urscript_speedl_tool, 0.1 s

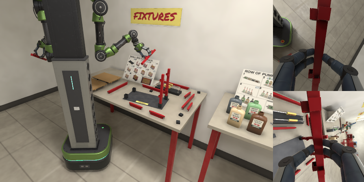R 116 351 1460, 78 53 -33, 40 -83 -38, 14, tips 0 -16 144, 12 15 146, -12 15 146. L -959 400 1576, -28 89 -37, -95 -30 0, 14, tips 0 15 144, 12 -16 146, -12 -16 145. Base. Camera 1477, 1 44 90, 100 -1 0

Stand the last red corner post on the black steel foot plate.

speedl(in_tool([-0.089, -0.092, 0.024, 0.20, 0.35, -0.97]), a=5) # right
rq_move(255) # right
set_thumb([0.000, 0.000, 0.000]) # right
set_index([0.000, 0.000, 0.000]) # right
set_middle([0.000, 0.000, 0.000]) # right
speedl(in_tool([0.000, 0.000, 0.000, 0.00, 0.00, 0.00]), a=5) # left
rq_move(255) # left
set_thumb([0.000, 0.000, 0.000]) # left
set_index([0.000, 0.000, 0.000]) # left
set_middle([0.000, 0.000, 0.000]) # left
set_base([0.000, 0.000, 0.00])
